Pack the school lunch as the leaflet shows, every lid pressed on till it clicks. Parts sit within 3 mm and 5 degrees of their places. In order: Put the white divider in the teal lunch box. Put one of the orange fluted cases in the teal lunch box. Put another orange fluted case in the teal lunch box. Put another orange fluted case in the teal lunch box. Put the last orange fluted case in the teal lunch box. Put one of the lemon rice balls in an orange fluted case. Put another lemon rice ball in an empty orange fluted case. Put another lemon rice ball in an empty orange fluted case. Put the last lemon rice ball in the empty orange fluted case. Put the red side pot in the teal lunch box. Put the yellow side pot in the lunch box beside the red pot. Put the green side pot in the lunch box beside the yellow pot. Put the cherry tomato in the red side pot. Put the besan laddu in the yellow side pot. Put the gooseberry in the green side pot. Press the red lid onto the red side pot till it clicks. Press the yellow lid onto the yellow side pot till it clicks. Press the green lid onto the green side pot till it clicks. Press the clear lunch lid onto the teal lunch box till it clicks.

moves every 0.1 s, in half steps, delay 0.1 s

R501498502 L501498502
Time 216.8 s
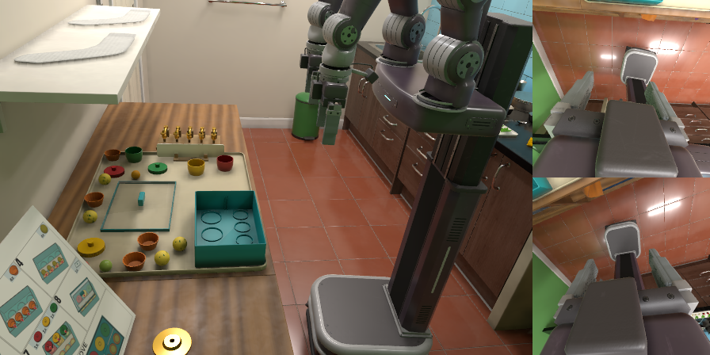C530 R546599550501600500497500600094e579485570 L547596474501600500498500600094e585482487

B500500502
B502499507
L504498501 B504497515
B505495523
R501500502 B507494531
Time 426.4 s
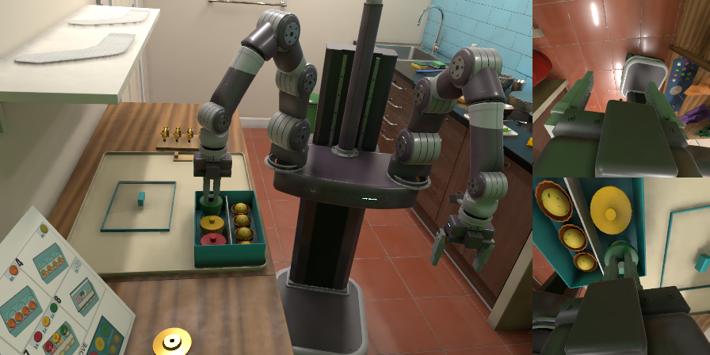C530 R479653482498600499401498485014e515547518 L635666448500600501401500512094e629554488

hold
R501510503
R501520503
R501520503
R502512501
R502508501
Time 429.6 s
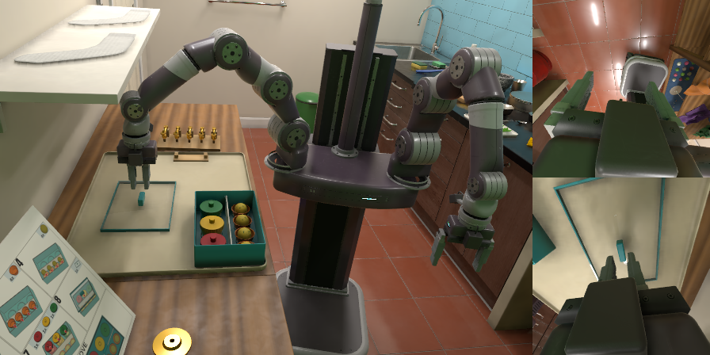C530 R429653492500600500401500487024e484560515 L635666448500600501401500512094e629554488

hold
hold
R501520503500500500504
R501542503
R501550503
R502544501
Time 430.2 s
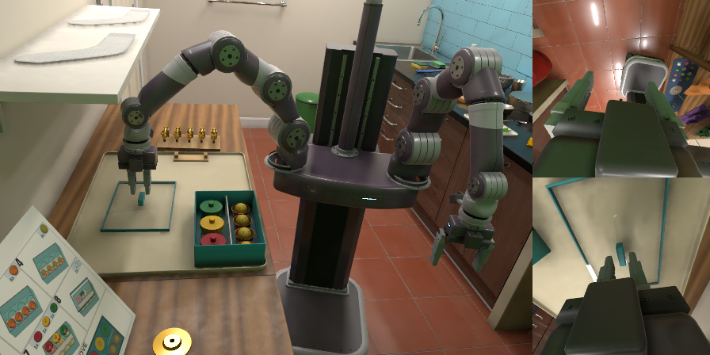C530 R429658492500600500401500487028e482562514 L635666448500600501401500512094e629554488

R502532501
R504522502
R504510502
hold
hold
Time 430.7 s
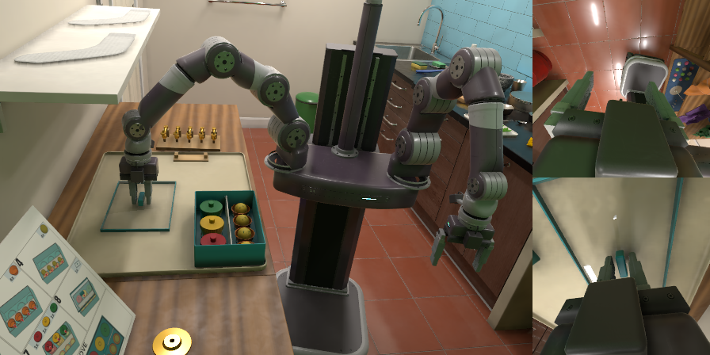C530 R429665492500600500401500487028e479565513 L635666448500600501401500512094e629554488

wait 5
R502496501500500500472
hold
hold
hold
R502482501
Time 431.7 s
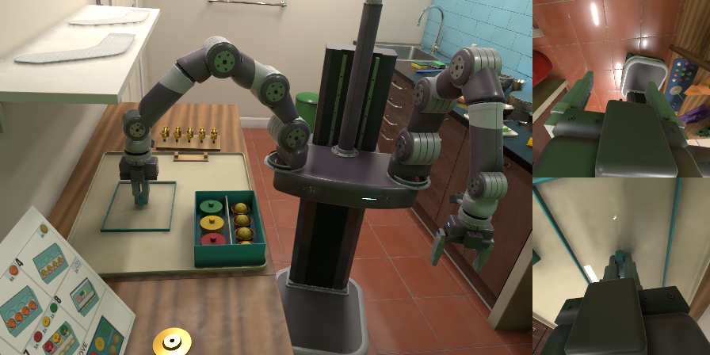C530 R429665492500600500401500487013e479565513 L635666448500600501401500512094e629554488

R502454501
R516430499
R544416493
R569416488500498500500
R589426485
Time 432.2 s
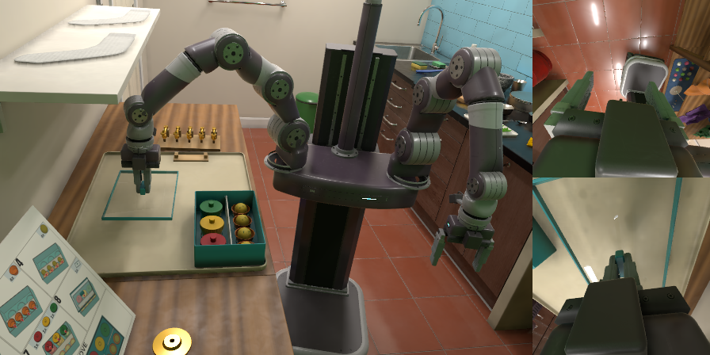C530 R433653492500600500401500487013e486558515 L635666448500600501401500512094e629554488

R601446482
R609464480
R612480479499498497500
R614492480
R614500480499498497500
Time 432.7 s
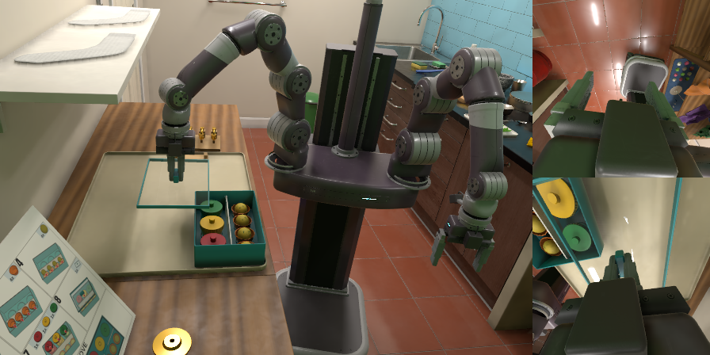C530 R461641486499600500401499486013e511546520 L635666448500600501401500512094e629554488

R610506482e553482516
R599512483499498497500e537484510 Le500496496
R582516486
R559516490
R539512495
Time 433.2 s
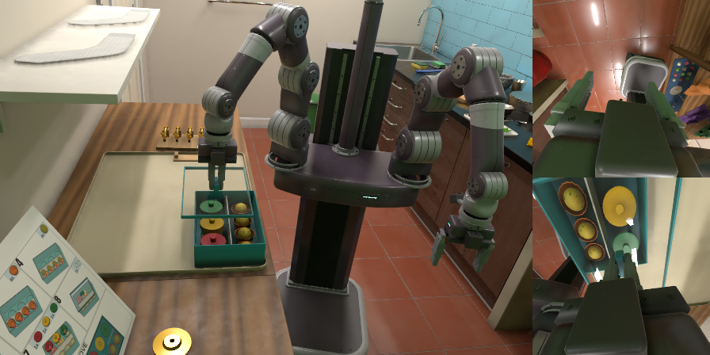C530 R484643482499600500401499485013e520543523 L635666448500600501401500512094e629553488

R523508498
hold
hold
hold
R500498500
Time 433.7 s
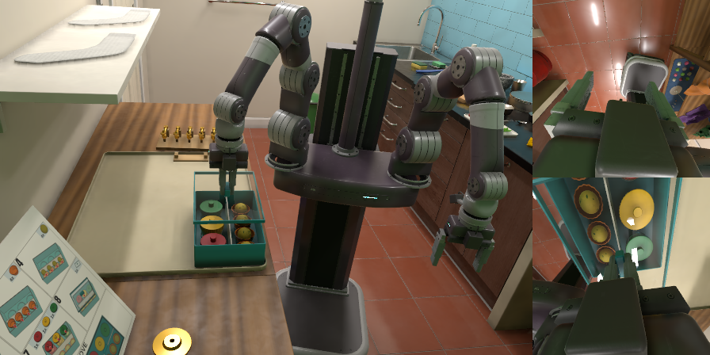C530 R489645482500600500401500485013e522543523 L635666448500600501401500512094e629553488

hold
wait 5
R499500502
hold
hold
hold
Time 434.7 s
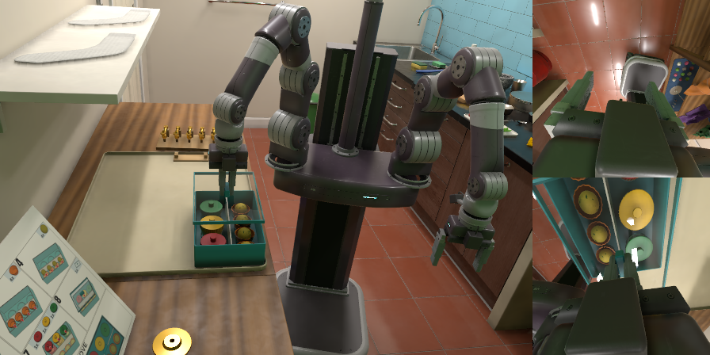C530 R489646481500600500401500485013e521543523 L635666448500600501401500512094e629553488

R506498476e498514490 Le498510513
R509500448e490516470
R510502436e485514459
R510500437
R509500453
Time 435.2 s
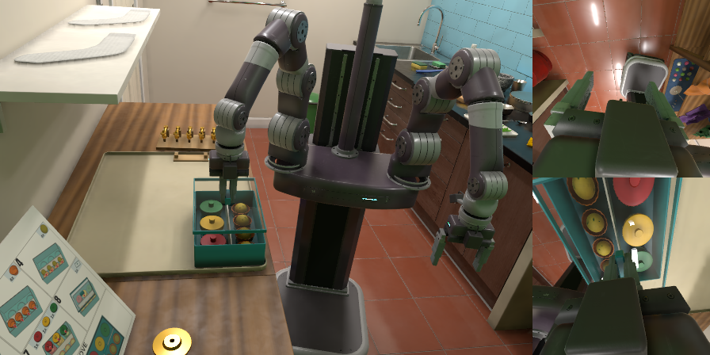C530 R491646471500600500401500485013e520545518 L635666448500600501401500512094e628554489

R506500471500500500500
R502498487
R502500496
R500504500
R501510503
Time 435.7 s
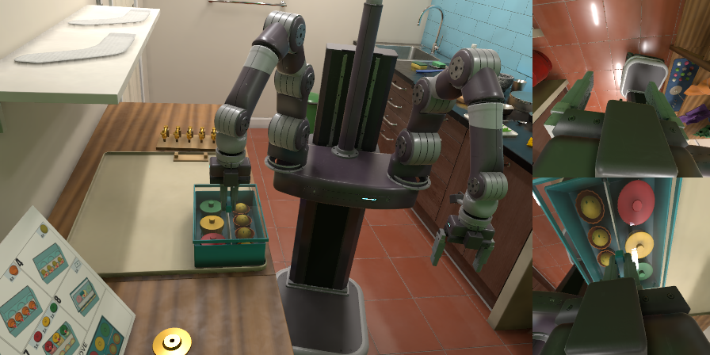C530 R492647466500600501401500485013e518547513 L635666448500600501401500512094e628554489

R501512503
R501512503
R499510502
R499508502
hold
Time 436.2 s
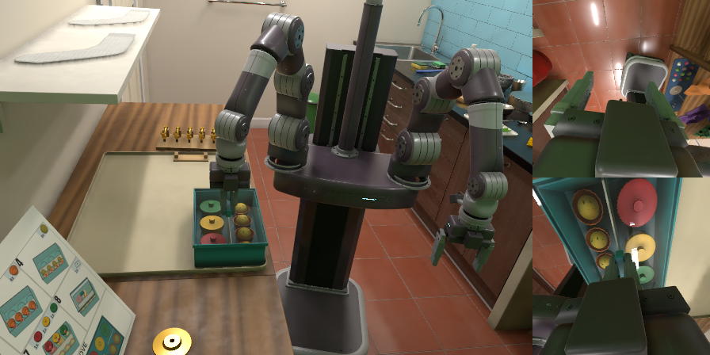C530 R492650466500600501401500485013e517548511 L635666448500600501401500512094e628554489

hold
hold
R501504503
R501510503
R501514503
R501520503
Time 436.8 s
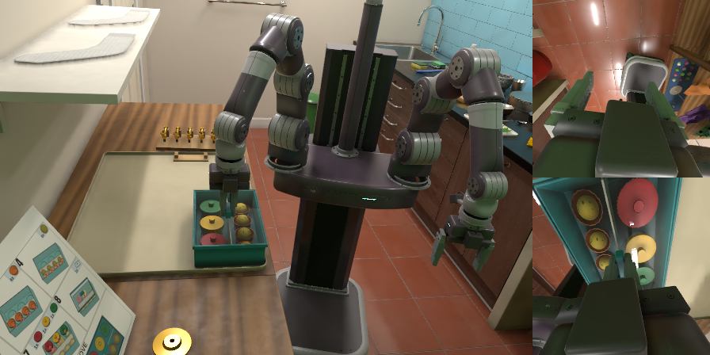C530 R492651466500600500401500485013e517548510 L635666448500600501401500512094e628554489

R501526503
R501530503
hold
R498500499
hold
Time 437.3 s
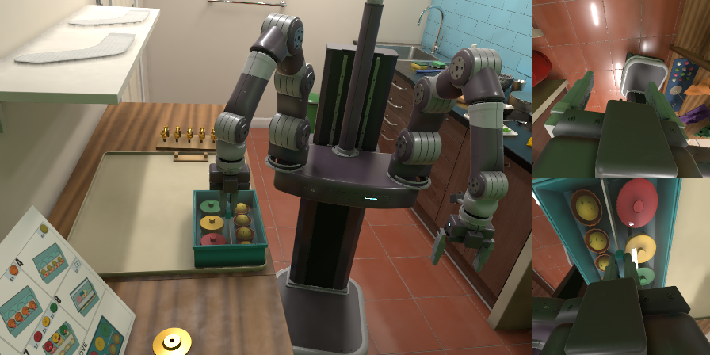C530 R491651466499600500401499485013e517548510 L636666448500600501401499512094e628554489

hold
hold
R500500500
hold
hold
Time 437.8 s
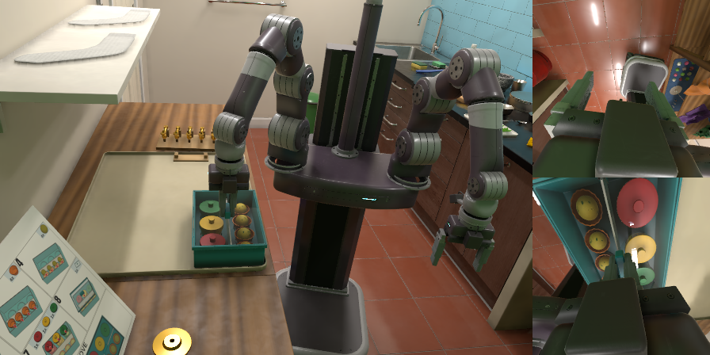C530 R491651465500600500401500485013e517548510 L635666448500600501401500512094e628554489

hold
hold
R500494500
R500490500
R500488500
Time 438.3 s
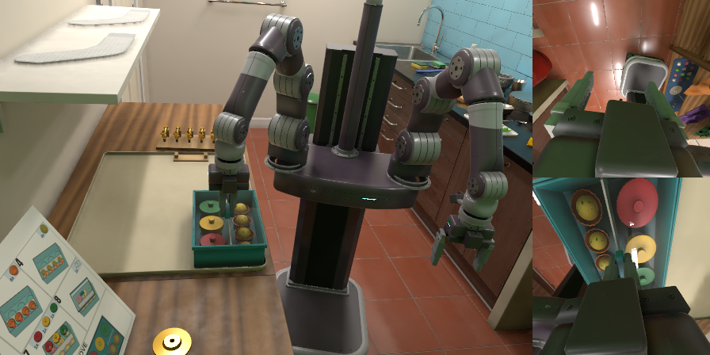C530 R491651465500600501401500485013e517548510 L635666448500600501401500512094e628554489

hold
hold
hold
R501496503
hold
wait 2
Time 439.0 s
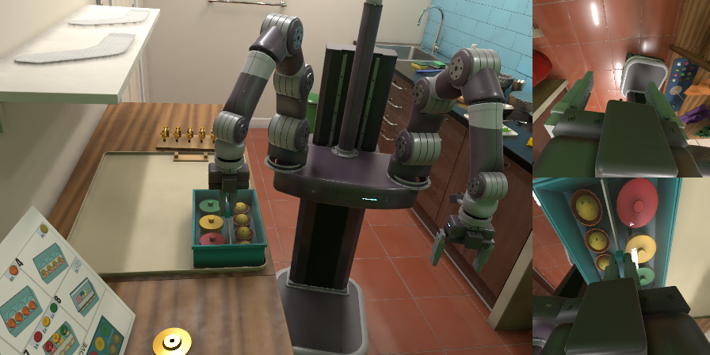C530 R491650465500600501401500485013e517548510 L635666447500600501401500512094e628554489

R501500503
R501504503
R501504503
R501504503
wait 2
R501504503500500500540
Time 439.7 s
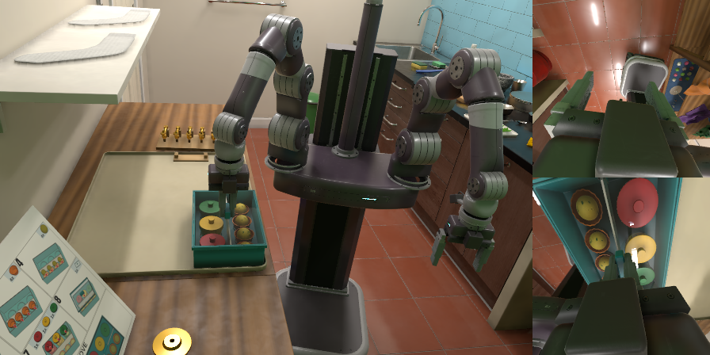C530 R491651465500600500401500485013e516548510 L635666448500600501401500512094e628554489

R501504503500500500540
R502504501500500500540
R504504502500500500540
R504504502500500500538
L502500501
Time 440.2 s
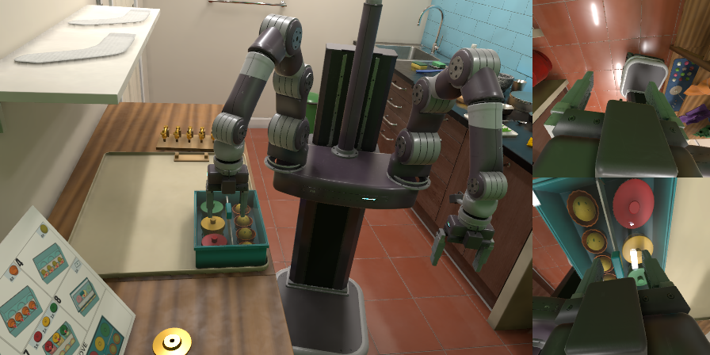C530 R491651465500600500401500484086e516548510 L635666448500600501401500512094e628554489

R501498503
R501478503
R502450501499500502500
R501426503493500505500
R501418503487500507500
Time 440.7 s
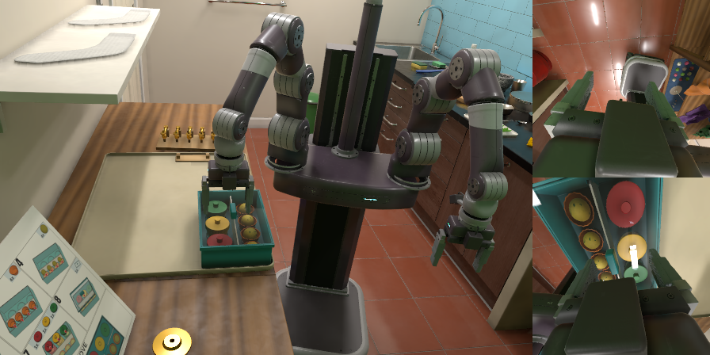C530 R491647465500600500401500484094e518547512 L635666447500600501401500512094e628554489

R502418505481500511500e539474565
R503422504478500511500
R501434503478500511500
R501448503484500510500
R499462502487500507500
